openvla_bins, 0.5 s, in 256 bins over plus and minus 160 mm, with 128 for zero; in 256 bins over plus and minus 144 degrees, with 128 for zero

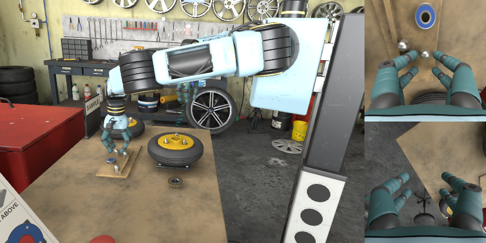R 23 -109 1073, -5 94 33, -49 26 -83, 58, tips 18 -37 131, 19 37 131, -19 37 131, -19 -37 131. L -242 97 877, -6 94 34, -100 -7 2, 26, tips 19 21 131, 19 -21 131, -19 -22 131, -19 22 131. Base. Camera 426, 5 -94 -34

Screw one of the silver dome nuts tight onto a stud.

128 128 128 128 128 128 133 128 128 128 128 128 128 128 128 128 128 128 128 128 128 128 128 128 128 36 128 125 128 128 133 128 128 133 128 128 124 128 128 128 128
